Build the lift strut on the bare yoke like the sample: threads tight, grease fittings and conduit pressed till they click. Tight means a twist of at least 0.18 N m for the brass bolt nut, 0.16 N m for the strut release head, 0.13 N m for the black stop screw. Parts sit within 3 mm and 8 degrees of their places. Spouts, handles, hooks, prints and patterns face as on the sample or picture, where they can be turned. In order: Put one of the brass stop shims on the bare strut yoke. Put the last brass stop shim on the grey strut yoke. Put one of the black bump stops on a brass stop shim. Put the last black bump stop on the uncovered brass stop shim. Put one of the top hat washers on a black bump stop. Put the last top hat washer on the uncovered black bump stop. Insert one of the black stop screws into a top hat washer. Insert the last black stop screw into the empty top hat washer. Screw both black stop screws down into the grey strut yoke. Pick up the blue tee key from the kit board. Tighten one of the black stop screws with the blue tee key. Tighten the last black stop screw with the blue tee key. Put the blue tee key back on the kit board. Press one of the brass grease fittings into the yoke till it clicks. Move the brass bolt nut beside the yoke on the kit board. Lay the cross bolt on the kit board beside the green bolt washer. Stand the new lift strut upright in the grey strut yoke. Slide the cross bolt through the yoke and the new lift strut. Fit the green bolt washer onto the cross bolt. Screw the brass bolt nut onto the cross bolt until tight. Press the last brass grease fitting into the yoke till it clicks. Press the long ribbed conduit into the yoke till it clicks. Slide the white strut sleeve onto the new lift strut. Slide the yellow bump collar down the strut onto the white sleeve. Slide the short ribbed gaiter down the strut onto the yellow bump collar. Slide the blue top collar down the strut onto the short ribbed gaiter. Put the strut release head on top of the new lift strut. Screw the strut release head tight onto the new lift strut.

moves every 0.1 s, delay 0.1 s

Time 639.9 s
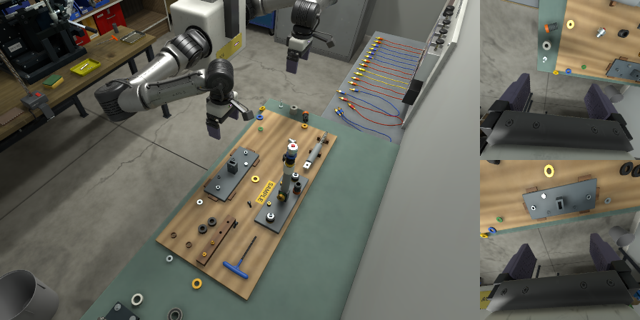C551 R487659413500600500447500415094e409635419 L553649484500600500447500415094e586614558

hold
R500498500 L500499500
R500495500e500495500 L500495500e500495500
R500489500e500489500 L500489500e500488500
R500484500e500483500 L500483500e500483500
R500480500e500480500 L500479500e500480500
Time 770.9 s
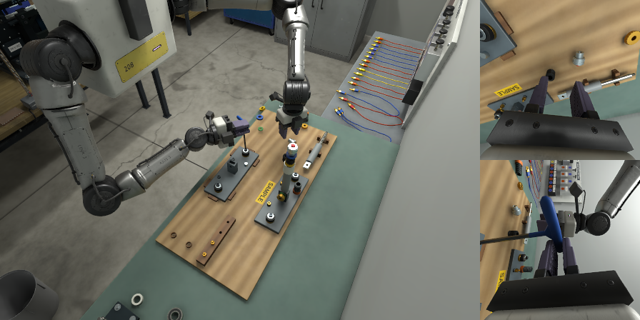C551 R507671427594501535494402520013e397679364 L544688435500600500592500540040e541600504

R499501502501500501500 L500500500
R502503495508500503500
R505504486515500506500
R505505485515499506500
R503505488511501504500
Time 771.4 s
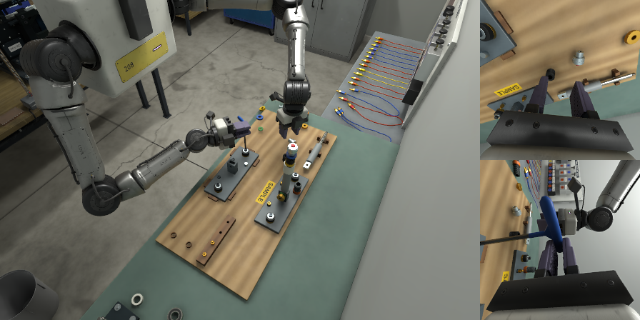C551 R508671424594501535497401511013e396679364 L545688434500600500592500540040e541600504

R500504493505508503500
R496503496501515502500
R494502498500519501500
R494502498500518500500
R496502499500512501500
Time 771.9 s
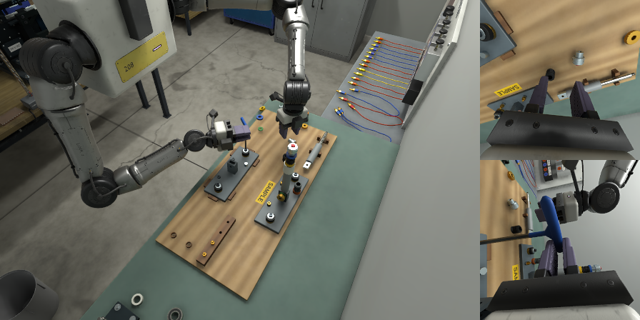C551 R508672420598501518501400501013e389684377 L545688434500600500592500540040e541600504

hold
hold
hold
R497502500500508500500e494504521
R495502500500516501500
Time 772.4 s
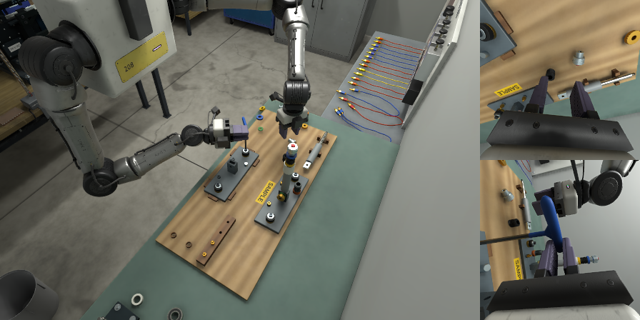C551 R507672420600501507501400500013e386687387 L544688434500600500592500540040e541600504

R494502500499519501500
R494500500500517501500e488500562
R496500499501511500500e492498542
hold
hold
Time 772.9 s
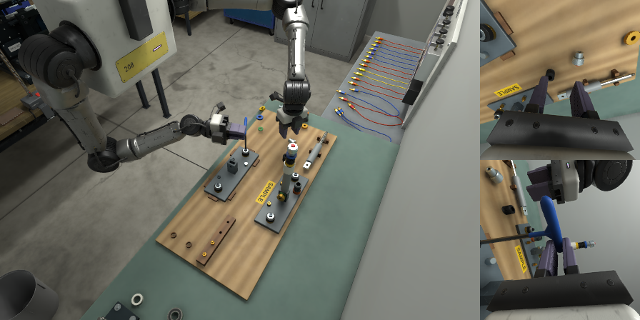C551 R504672420598501480501400501013e381688412 L545688435500600500592500540040e541600504

hold
hold
Re503501489
Re508502475
R500500500500501500500e510501468
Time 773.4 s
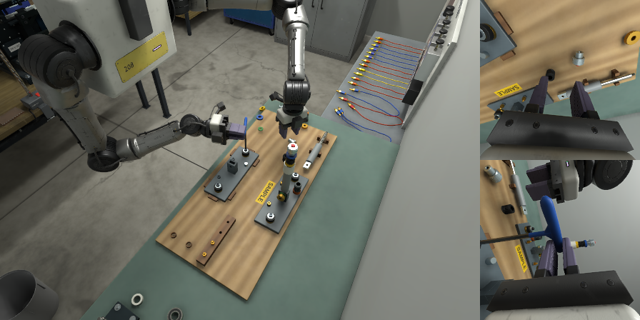C551 R504672420598501480501400500013e381688410 L544688435500600500592500540040e541600504

Re512499468
R499500500500503500500e508499484
R498500500500507500500
R496500500500512500500
R495500500500517500500
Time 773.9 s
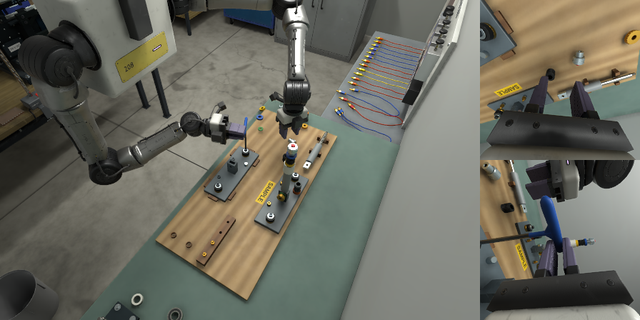C551 R504672420597501476501400500013e385688400 L545688434500600500592500540040e541600504

R495500501500519500500
R494500501500519500500
R494500502501519500500
R494500502501519500500e511497524
R495500502501516500500e512497516
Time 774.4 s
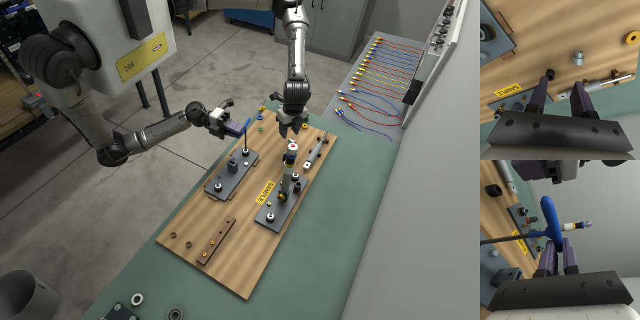C551 R501672421584501446501400500013e386687419 L545688435500600500592500540040e541600504

R497500501500512500500
R497500501500508500500
hold
R499500500
hold
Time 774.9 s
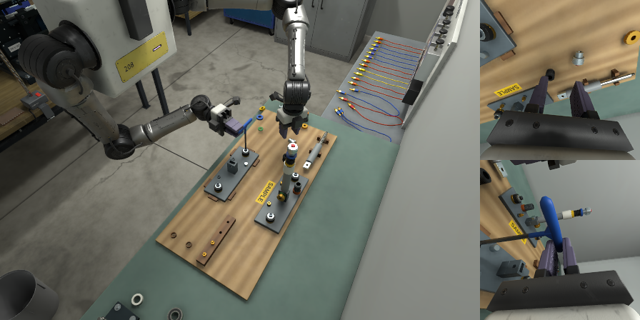C551 R500672422574501432501400500013e390686425 L545688435500600500592500540040e541600504

hold
R500500499500497500500
R502500498500491500500
R502500498500491500500
R501500499500495500500
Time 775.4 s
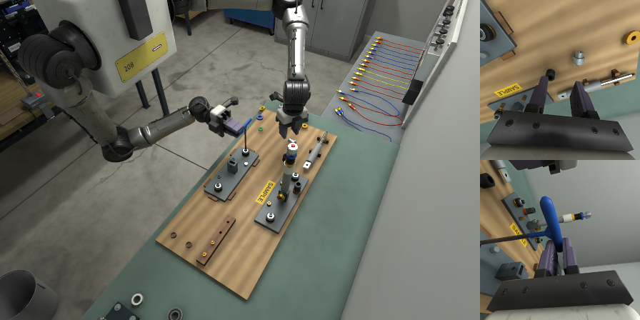C551 R500672421579501438501400499013e389687422 L544688434500600500592500540040e541600504

hold
hold
R500499500 L500498500500496500500
R500496500 L500496500500490500500
R500492500501500501500 L500493502500481500500
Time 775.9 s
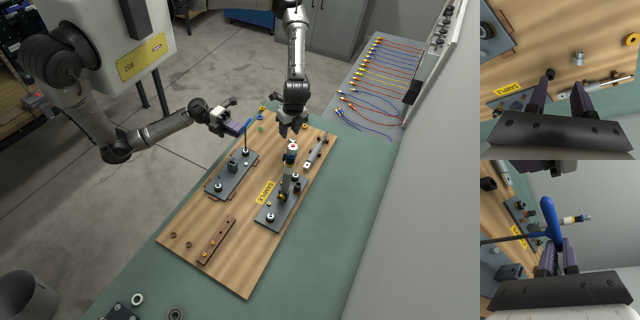C551 R501672421580501440501400499013e388687420 L544688434500600500590500544040e541600504

R500487499503500501500 L499491504500472500500
R499480493508500502500 L498491507500465500500e500494509
R499477484515501503500e503497515 L497492509500461500500e500493509
R498490467523503505500e504500512 L497493509500459500500
R496506452528505507500 L497493511500458500500
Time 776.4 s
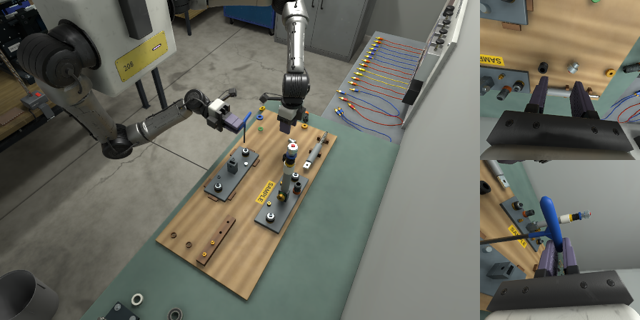C551 R500664416579515441505402482013e389686425 L543684438500600500550500587040e541597508

R494517446530506507500 L497493510500458500500
R494524447530508507500 L497495510500458500500
R494527449530511508500e517503480 L496496511501458500500e499497511
R494526449529512509500e522503473 L497495512501458500500e499496512
R494525447528513510500e527500481 L497495511500458500500e498498513
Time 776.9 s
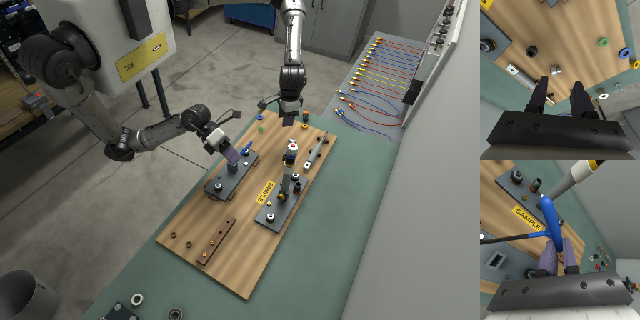C551 R497675387566556450510427432013e394687422 L542680444500600500473500596040e541596515

R493526449527515511500e532497488 L496496512500459500500e498500514
R493526451526517512500e533496480 L496497513500459501500e498500513
R493525451525518512500e531495466 L497497512500458500500
R493524448523519513500 L497496510500458500500
R492523448521520514500 L496497511500458500500
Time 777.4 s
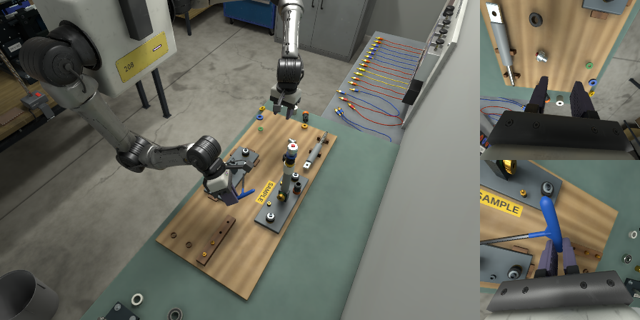C551 R494689359537588470495470405013e410685409 L540678450500600500413500549040e540595523

R492523450520520515500 L496497512500459500500
R492523450518521517500 L497497512500459500500e497500512
R492523450516521518500e536478462 L496498512500458500500e497499513
R493523454514520517500e532476461 L497498512500458500500e496501514
R494525466511517515500e523479465 L496500513500459501500e496503513
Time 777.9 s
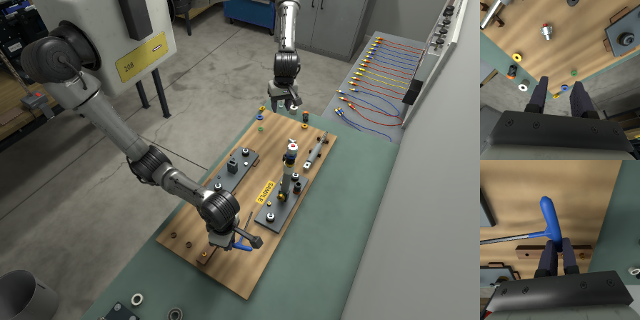C551 R489702332501600497461498408013e429677390 L538677457501600500404500473040e538596530

R495524477507512512500 L496502512500459501500
R497519489503507507500 L496504509500463500500
R499513497501503503500 L498506507500469500500
R500508500 L499507504500479500500
R501504500500500500500 L500505502500487500500
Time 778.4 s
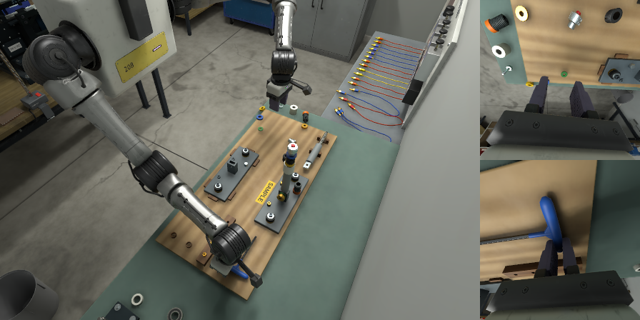C551 R488712323486599508447499415013e437670378 L536678462500600500441500419040e536599536

L500503500
R500501500
hold
L500500500500500500500
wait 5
R499501501500500501511
hold
